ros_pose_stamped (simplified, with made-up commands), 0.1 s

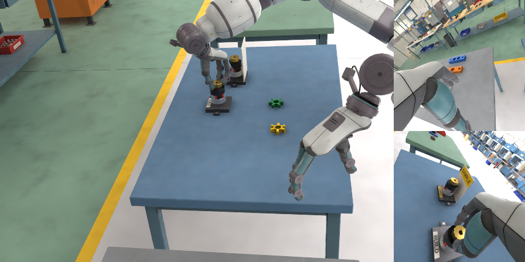R 650 -691 965, 0 1 -100, -94 -35 0, 30, tips 17 30 152, 32 80 155, 5 80 155. L 782 165 1139, 0 0 -100, -100 0 0, 119, tips 22 14 152, 30 -130 154, 6 -130 154. Base. Camera 1308 885 1845, -28 -80 -54, -91 40 -11
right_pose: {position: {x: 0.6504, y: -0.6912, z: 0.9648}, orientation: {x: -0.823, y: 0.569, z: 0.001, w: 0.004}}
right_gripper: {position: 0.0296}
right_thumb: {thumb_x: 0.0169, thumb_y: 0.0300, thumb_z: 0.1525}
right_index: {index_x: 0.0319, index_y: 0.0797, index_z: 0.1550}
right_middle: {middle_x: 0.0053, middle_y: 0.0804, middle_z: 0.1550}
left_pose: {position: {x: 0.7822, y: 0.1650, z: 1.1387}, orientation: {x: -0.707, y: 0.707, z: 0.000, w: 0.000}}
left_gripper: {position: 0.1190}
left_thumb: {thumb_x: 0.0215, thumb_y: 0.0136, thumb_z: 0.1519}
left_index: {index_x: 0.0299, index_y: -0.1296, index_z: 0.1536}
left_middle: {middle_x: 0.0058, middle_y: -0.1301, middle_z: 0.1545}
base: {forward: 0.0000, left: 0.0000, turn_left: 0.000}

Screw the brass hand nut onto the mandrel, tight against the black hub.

right_pose: {position: {x: 0.6504, y: -0.6880, z: 0.9668}, orientation: {x: -0.818, y: 0.575, z: 0.002, w: 0.006}}
right_gripper: {position: 0.0307}
right_thumb: {thumb_x: 0.0171, thumb_y: 0.0295, thumb_z: 0.1524}
right_index: {index_x: 0.0317, index_y: 0.0801, index_z: 0.1549}
right_middle: {middle_x: 0.0063, middle_y: 0.0813, middle_z: 0.1550}
left_pose: {position: {x: 0.7822, y: 0.1662, z: 1.1384}, orientation: {x: -0.707, y: 0.707, z: 0.000, w: 0.000}}
base: {forward: 0.0000, left: 0.0001, turn_left: 0.000}
